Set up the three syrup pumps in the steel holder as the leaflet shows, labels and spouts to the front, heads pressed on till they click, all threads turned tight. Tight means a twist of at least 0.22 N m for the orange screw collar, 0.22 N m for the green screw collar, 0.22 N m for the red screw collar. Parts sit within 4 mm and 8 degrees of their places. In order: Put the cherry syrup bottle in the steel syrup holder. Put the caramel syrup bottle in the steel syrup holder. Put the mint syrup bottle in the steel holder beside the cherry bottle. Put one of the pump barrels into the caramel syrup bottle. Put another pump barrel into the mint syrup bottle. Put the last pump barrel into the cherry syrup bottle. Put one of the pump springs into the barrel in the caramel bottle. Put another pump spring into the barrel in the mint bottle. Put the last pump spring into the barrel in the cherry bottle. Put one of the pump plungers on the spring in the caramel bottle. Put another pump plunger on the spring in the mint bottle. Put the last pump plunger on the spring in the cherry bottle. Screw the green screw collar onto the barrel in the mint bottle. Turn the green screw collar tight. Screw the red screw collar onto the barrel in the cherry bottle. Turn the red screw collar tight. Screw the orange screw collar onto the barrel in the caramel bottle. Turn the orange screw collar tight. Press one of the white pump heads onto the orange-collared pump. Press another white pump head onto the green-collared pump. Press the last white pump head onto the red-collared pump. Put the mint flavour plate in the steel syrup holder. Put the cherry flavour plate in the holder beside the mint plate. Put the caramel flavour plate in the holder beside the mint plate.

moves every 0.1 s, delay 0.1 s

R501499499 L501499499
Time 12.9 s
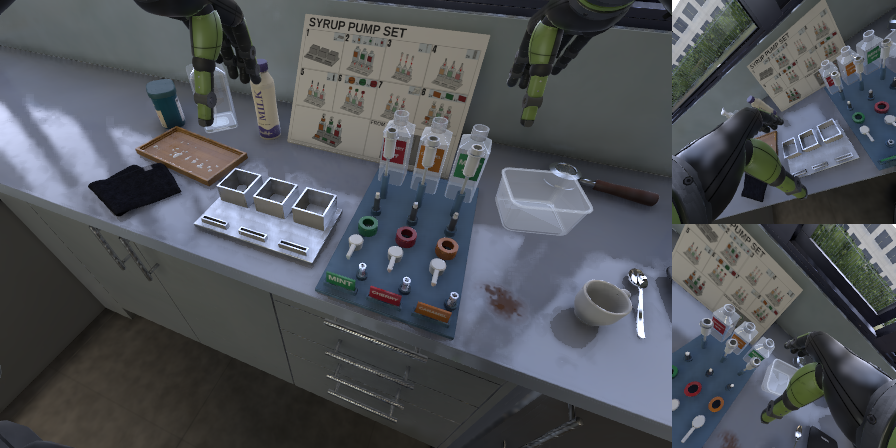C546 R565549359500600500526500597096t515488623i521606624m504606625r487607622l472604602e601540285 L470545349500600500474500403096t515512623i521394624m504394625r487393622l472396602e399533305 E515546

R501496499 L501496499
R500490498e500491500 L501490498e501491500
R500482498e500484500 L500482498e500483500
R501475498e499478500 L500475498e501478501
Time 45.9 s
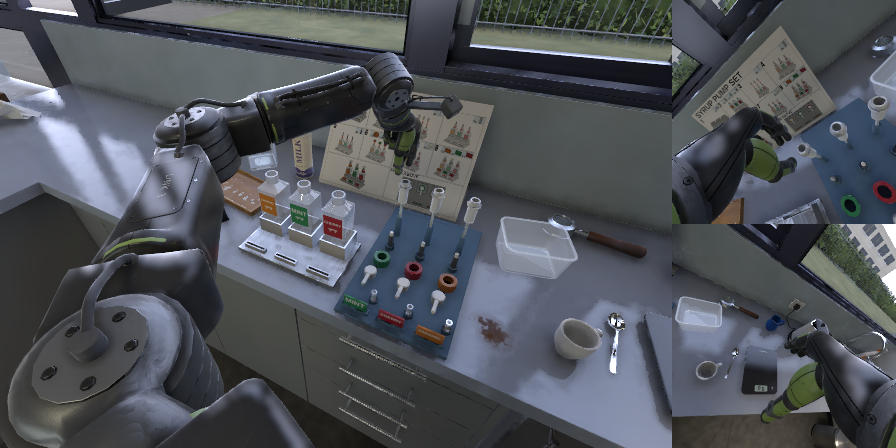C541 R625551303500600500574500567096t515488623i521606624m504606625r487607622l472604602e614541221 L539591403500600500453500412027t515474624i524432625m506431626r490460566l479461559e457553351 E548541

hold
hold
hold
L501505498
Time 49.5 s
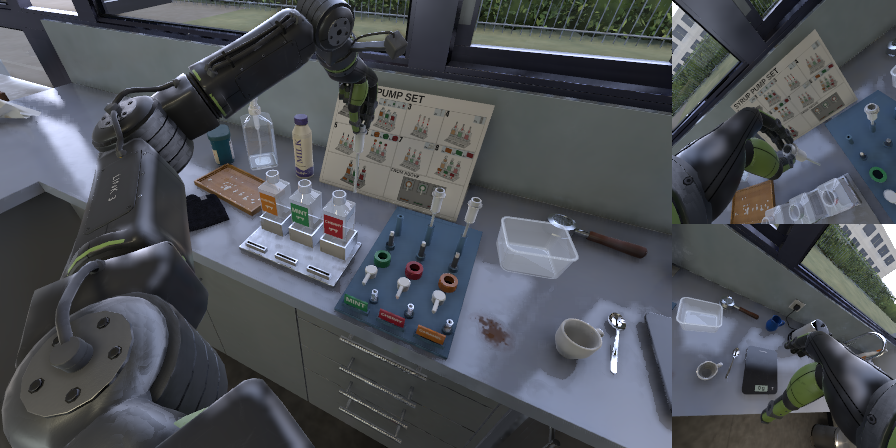C541 R625551303500600500574500567096t515488623i521606624m504606625r487607622l472604602e615541221 L508567407500600502453502412012t515468624i524440626m506441625r490457556l478458551e435549344 E548541

L449480503501500500500
L447483504
L447486504501500500500
L448490503
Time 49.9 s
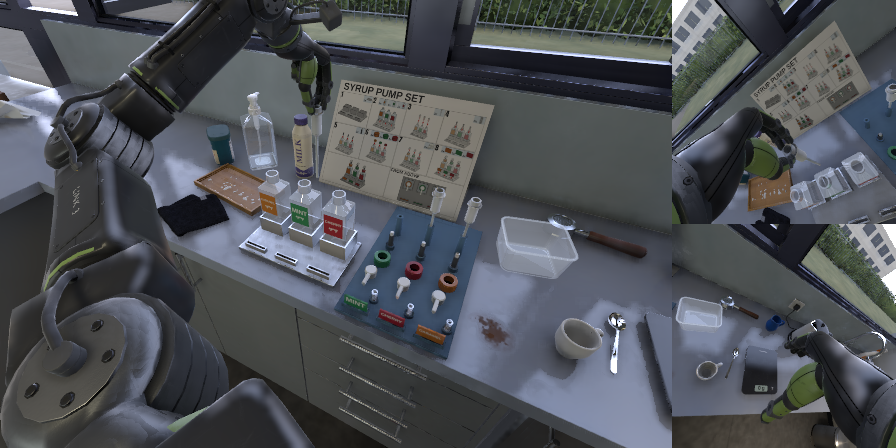C541 R625551303500600500574500567096t515488623i521606624m504606625r487607622l472604602e615541221 L486560409501600503453503412012t515468624i524440626m506441625r490457556l478458551e425550338 E548541

L451493503i498507497m500503499
L461495502
L474497501501500500500
L487498500
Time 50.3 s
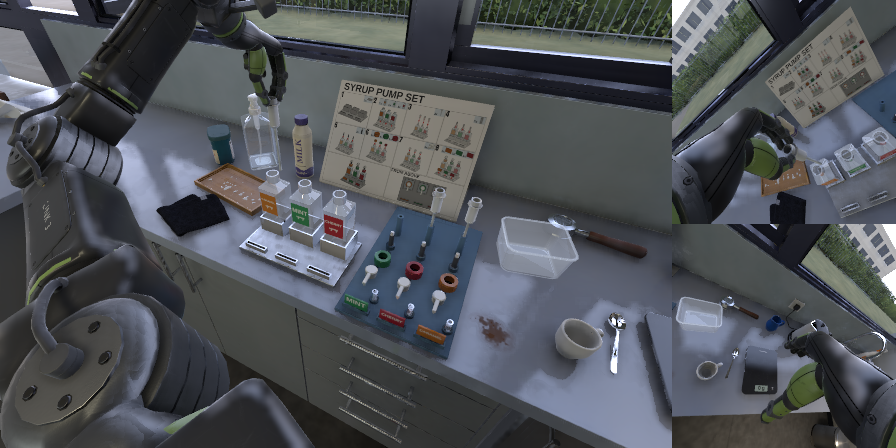C541 R625551303500600500574500567096t515488623i521606624m504606625r487607622l472604602e615541221 L467557411501600503454503412013t515468624i524439625m506440625r490457556l478458551e420551334 E548541

hold
L500499498
hold
Lt501488497i498508498m500504499
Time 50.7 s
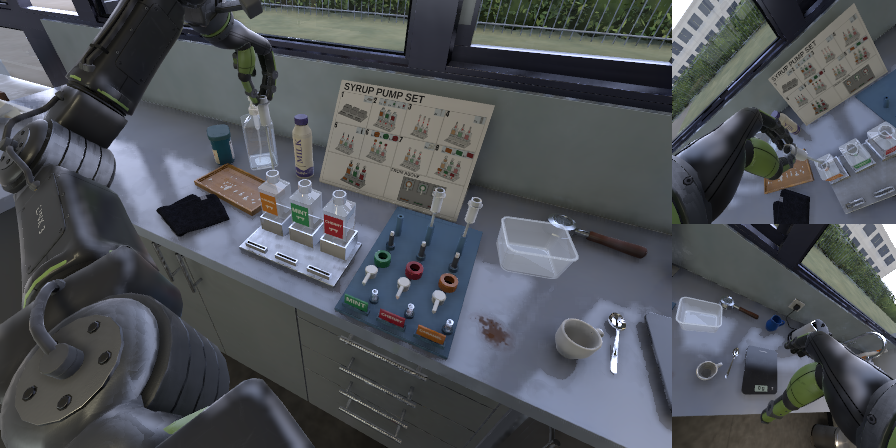C541 R625551303500600500574500567096t515488623i521606624m504606625r487607622l472604602e615541221 L465558411501600504454504412013t515468624i524439625m506440625r490457556l478458551e419551334 E548541

L500500499500500501500m500504498
L500503499t501487496m500505498
L500504499500500502500i499509497
L500504499500500502500
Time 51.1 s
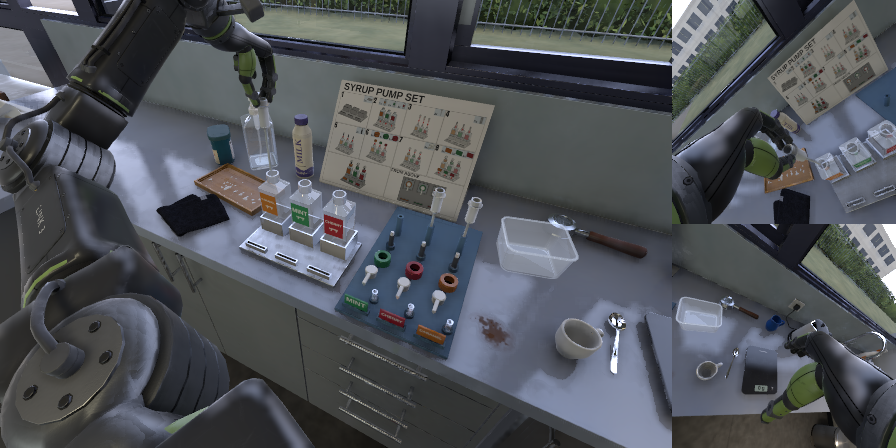C541 R625551303500600500574500567096t515488623i521606624m504606625r487607622l472604602e615541221 L465559411500600504454503412013t515467624i523439626m506441625r490457556l478458551e419551334 E548541

L500504498
L499505498
L499504498
L500503498
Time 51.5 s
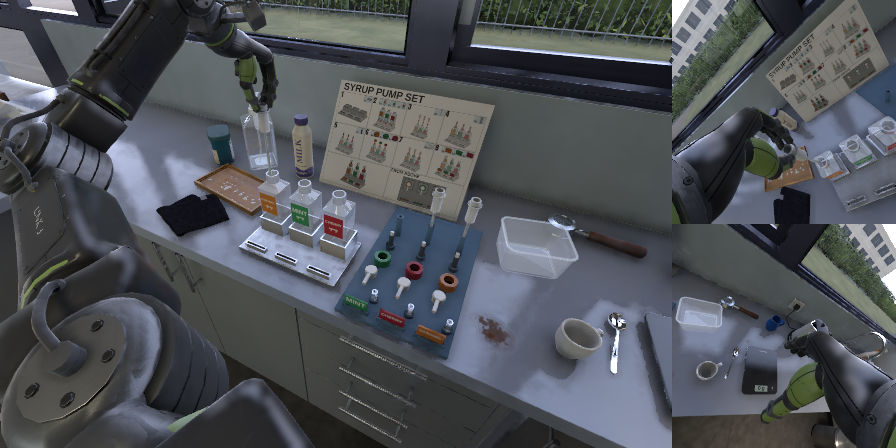C541 R625551303500600500574500567096t515488623i521606624m504606625r487607622l472604602e615541221 L464562411499600504453502412012t515467624i524439625m506441625r490457556l478458551e418552333 E548541

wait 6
L500498498
hold
hold
L500507498
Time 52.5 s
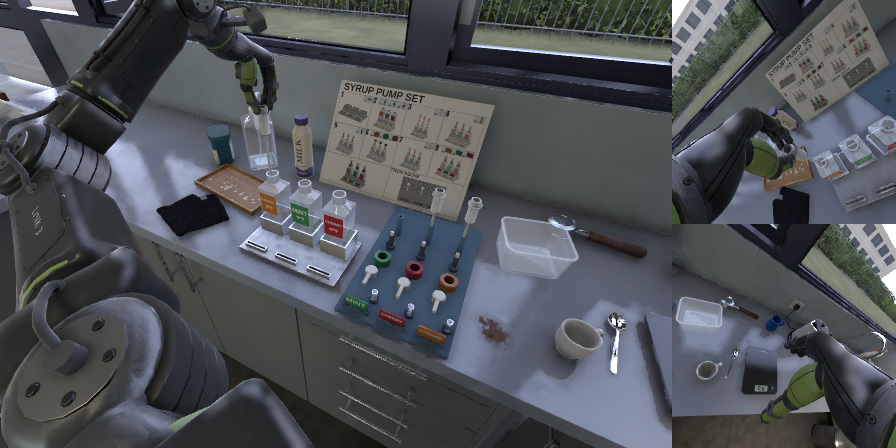C541 R625551303500600500574500567096t515488623i521606624m504606625r487607622l472604602e615541221 L465562411499600504453503412012t515467624i524439625m506441625r490457556l478458551e418552333 E548541

L500518498500500499500
L499531499500499498500
L499539500
L499540499500500499500t500486495i498510496
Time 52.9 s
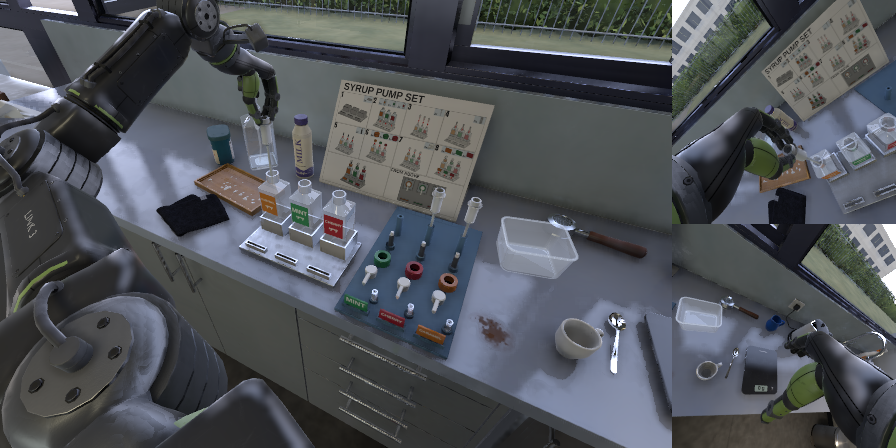C541 R625551303500600500574500567096t515488623i521606624m504606625r487607622l472604602e615541221 L465572411500600503454503411012t515467624i524439625m506441625r490457556l478458551e413553329 E548541

L499536498t501485495
L500529498
L500523498
L500522499
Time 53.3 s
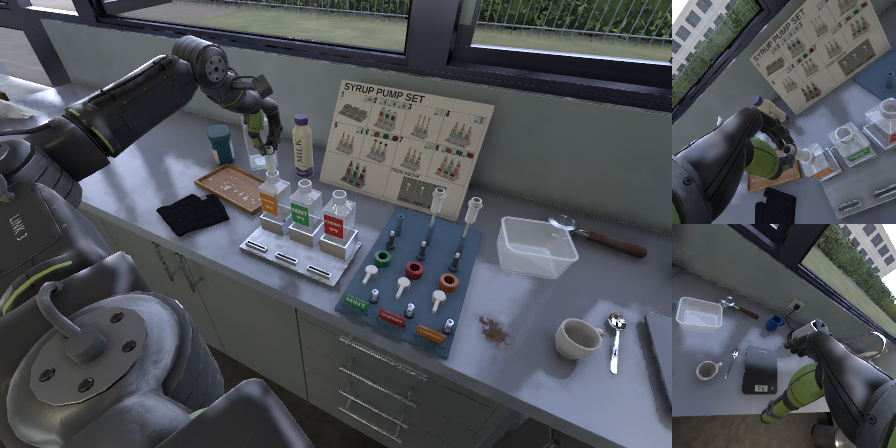C541 R625551303500600500574500567096t515488623i521606624m504606625r487607622l472604602e615541221 L465588411501600503454503411012t515467624i524440625m506440625r490457556l478458551e410554326 E548541

L500522499
L500517498
L500511498
hold
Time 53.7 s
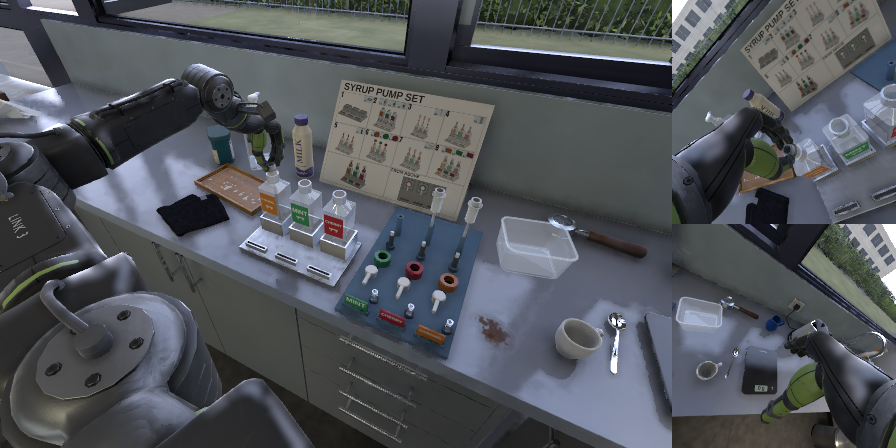C541 R625551303500600500574500567096t515488623i521606624m504606625r487607622l472604602e615541221 L464597411501600503454503411012t515467624i524440625m506440625r490457556l478458551e410553325 E548541

hold
hold
hold
Lt502488497i498508498m500504499
Lt501496499i499503499m500501499
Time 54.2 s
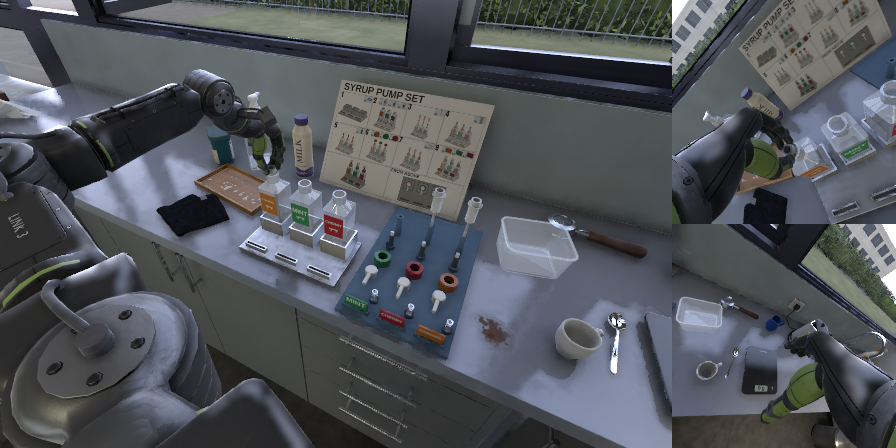C541 R625551303500600500574500567096t515488623i521606624m504606625r487607622l472604602e615541221 L465597411501600503454503411012t515467624i524440625m506440625r490457556l478458551e410553325 E548541

Lt500501500i500499500m500499500
Lt500503500i500497500m500497500
Lt500503500i500497500m500496500
hold
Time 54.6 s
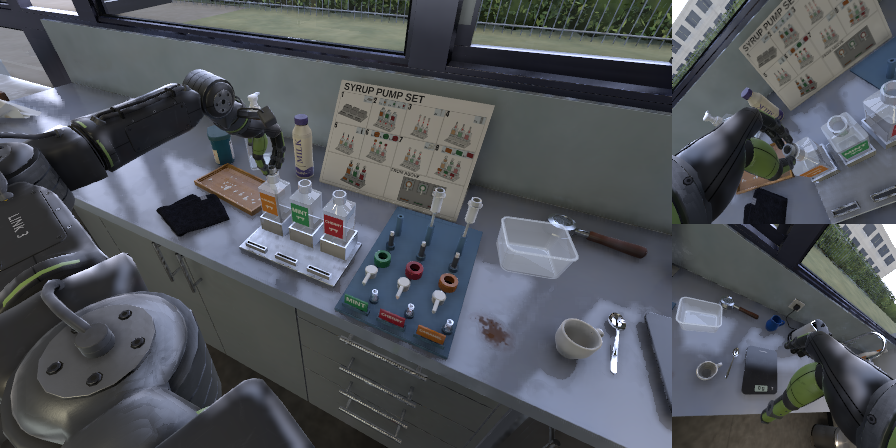C541 R625551303500600500574500567096t515488623i521606624m504606625r487607622l472604602e615541221 L465597411501600503454503411018t515471624i524437625m506437625r490457556l478458551e410553325 E548541

Lt500501500i500498500m500497500r500501502l500501501
Lr500502504
L500497498t500502500i500498500m500498500r500503505l501502505
L500489498r500501506l501501504
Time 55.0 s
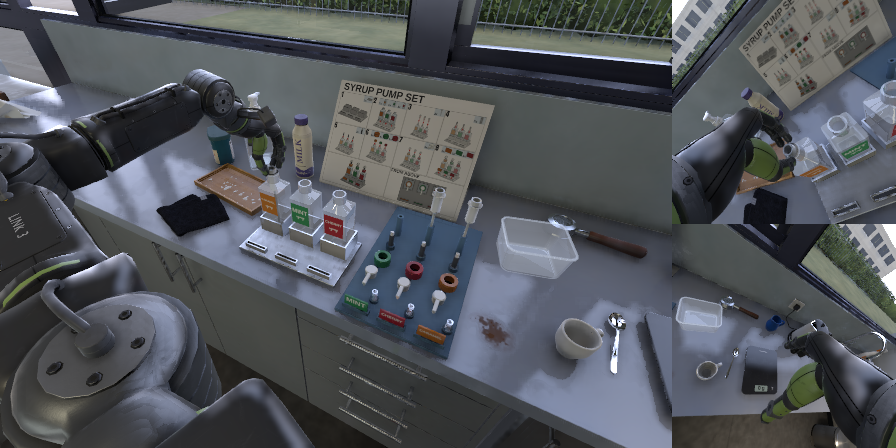C541 R625551303500600500574500567096t515488623i521606624m504606625r487607622l472604602e615541221 L465597411501600503454503411022t515472624i524435625m506434625r490459559l478460553e410553325 E548541

L503479498m500499500
L513479496r500499503l500500502
L526484494t500502500i500498500m500498500r500500502
L540491491r500500502l500500502
